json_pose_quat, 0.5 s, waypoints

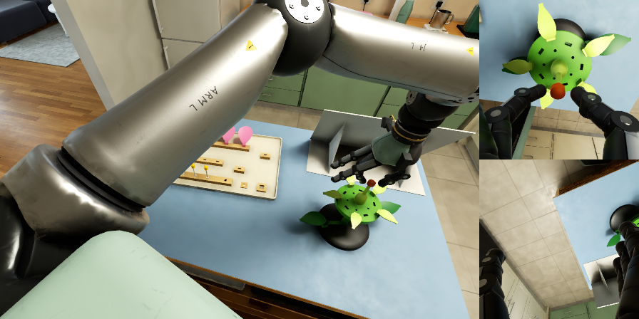R 464 -377 481, 0 0 -100, 0 100 0, 126, tips 0 -75 145, 23 74 147, 0 74 147, -23 74 147. L 598 -39 249, -2 2 -100, 37 -93 -2, 27, tips 0 22 145, 23 -94 136, 0 -22 147, -23 -96 135. Base. Head 34 48. Camera 122 41 716, 56 37 -74, 55 -83 0
{"right": {"position": [0.464, -0.377, 0.481], "rotation": [0.001, 0.000, -1.000, -0.001], "gripper": 0.126, "thumb": [0.000, -0.075, 0.145], "index": [0.023, 0.074, 0.147], "middle": [0.000, 0.074, 0.147], "ring": [-0.023, 0.074, 0.147]}, "left": {"position": [0.598, -0.039, 0.249], "rotation": [0.011, -0.982, -0.186, 0.008], "gripper": 0.027, "thumb": [0.000, 0.022, 0.145], "index": [0.023, -0.094, 0.136], "middle": [0.000, -0.022, 0.147], "ring": [-0.023, -0.096, 0.135]}, "base": [0.000, 0.000, 0.000], "head": [0.585, 0.833]}

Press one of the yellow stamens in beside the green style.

{"right": {"position": [0.463, -0.378, 0.481], "rotation": [0.000, 0.000, -1.000, 0.000]}, "left": {"position": [0.585, 0.010, 0.288], "rotation": [0.013, -0.971, -0.240, 0.006], "gripper": 0.024, "thumb": [0.000, 0.021, 0.145], "index": [0.023, -0.103, 0.129], "middle": [0.000, -0.019, 0.146], "ring": [-0.023, -0.102, 0.130]}, "head": [0.587, 0.833]}
